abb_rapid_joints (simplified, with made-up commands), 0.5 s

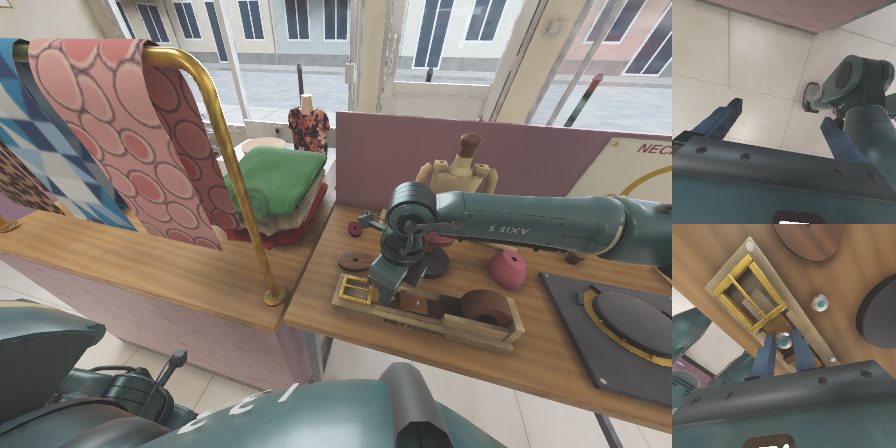R joints 91 19 -96 108 -91 84 -157, 379 -16 826, 0 0 -100, 90 -43 0, 24. L joints 70 89 -148 134 18 -46 78, 105 340 607, -1 0 -100, -1 -100 0, 110. Torso joints 284. Base. Camera 111 22 1221, 73 19 -65, 26 -97 0
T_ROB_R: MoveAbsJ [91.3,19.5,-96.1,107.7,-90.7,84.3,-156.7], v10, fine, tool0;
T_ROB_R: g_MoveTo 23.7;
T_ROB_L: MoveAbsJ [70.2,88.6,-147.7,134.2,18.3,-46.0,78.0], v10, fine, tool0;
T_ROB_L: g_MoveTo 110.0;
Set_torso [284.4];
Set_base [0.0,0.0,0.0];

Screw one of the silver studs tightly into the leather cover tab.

T_ROB_R: MoveAbsJ [91.5,19.4,-96.4,107.6,-90.5,84.1,-101.8], v10, fine, tool0;
T_ROB_R: g_MoveTo 0.0;
T_ROB_L: MoveAbsJ [70.2,88.5,-147.7,134.1,18.2,-45.9,78.2], v10, fine, tool0;
